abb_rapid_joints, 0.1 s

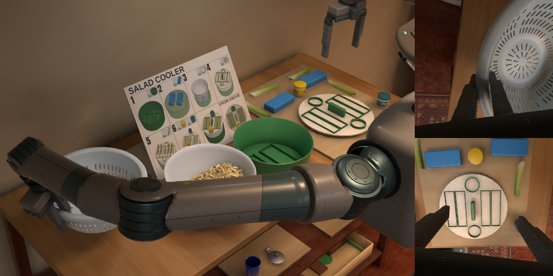R joints 112 61 -99 91 -80 99 -140, 618 -459 250, 0 0 -100, -17 -99 0, 128. L joints 110 67 -120 65 117 -80 13, 626 623 131, 6 -25 -97, 34 -90 26, 20. Torso joints 676. Base. Camera -384 1095 1172, 59 -55 -59, -68 -74 2
T_ROB_R: MoveAbsJ [111.8,61.1,-99.1,91.5,-80.0,98.9,-139.9], vmax, fine, tool0;
T_ROB_R: g_MoveTo 128.0;
T_ROB_L: MoveAbsJ [110.5,67.4,-120.1,64.7,117.1,-80.2,12.5], vmax, fine, tool0;
T_ROB_L: g_MoveTo 20.0;
Set_torso [676.4];
Set_base [0.0,0.0,0.0];

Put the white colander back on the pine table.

T_ROB_L: MoveAbsJ [110.0,67.8,-119.9,65.1,117.3,-79.3,12.3], vmax, fine, tool0;
T_ROB_L: g_MoveTo 0.5;
